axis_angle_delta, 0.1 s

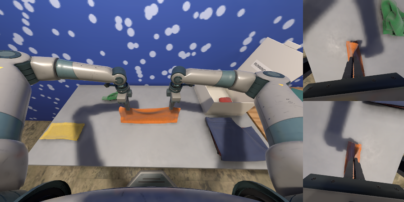R 557 -132 141, 0 0 -100, -100 0 0, 5. L 551 160 140, 0 0 -100, 100 0 0, 5. Base. Head 0 49. Camera 135 0 691, 66 0 -75, 0 -100 0

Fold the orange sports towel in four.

right position: 1.4 0.0 1.2; rotation: -0.56 -0.42 -0.72 0.1; gripper: 0.0
left position: 1.8 0.0 1.3; rotation: -0.20 -0.83 -0.52 0.1; gripper: 0.0
head: 0.0 -0.1
